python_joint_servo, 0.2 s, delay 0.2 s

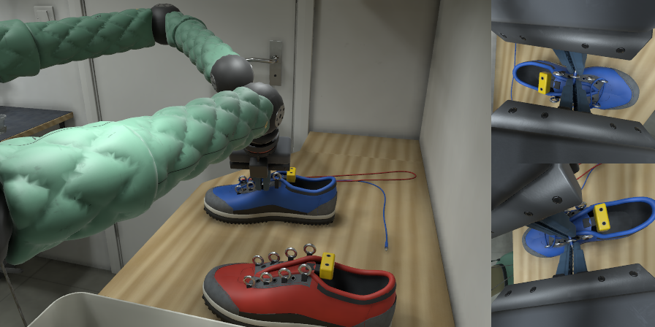R joints 90 21 -94 95 99 -58 -21, 771 171 97, -1 48 -88, 100 2 0, 4. L joints 100 54 -104 116 -100 62 -29, 767 207 105, 33 -21 -92, -94 3 -34, 4. Torso joints 553. Base. Camera 863 -610 467, -15 91 -38, 99 15 -1
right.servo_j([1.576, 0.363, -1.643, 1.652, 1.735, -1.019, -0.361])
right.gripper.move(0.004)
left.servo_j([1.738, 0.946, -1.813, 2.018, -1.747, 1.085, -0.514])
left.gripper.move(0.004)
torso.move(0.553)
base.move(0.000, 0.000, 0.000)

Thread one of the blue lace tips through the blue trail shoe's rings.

right.gripper.move(0.000)
left.servo_j([1.738, 0.946, -1.812, 2.017, -1.745, 1.085, -0.515])
left.gripper.move(0.014)
